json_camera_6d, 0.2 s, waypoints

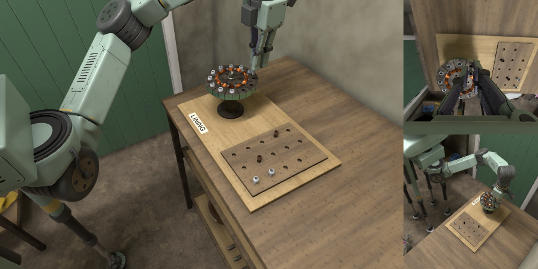R 139 -185 611, 6 69 73, 48 62 -62, 10. Base. Camera 501, -6 -68 -73
{"arm": {"position": [0.139, -0.185, 0.611], "rotation": [0.876, -0.385, 0.292, 0.479, 0.618, -0.623], "gripper": 0.010}, "base": [0.000, 0.000, 0.000]}

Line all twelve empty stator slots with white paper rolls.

{"arm": {"position": [0.139, -0.181, 0.614], "rotation": [0.876, -0.385, 0.292, 0.479, 0.619, -0.622], "gripper": 0.008}, "base": [0.000, 0.000, 0.000]}
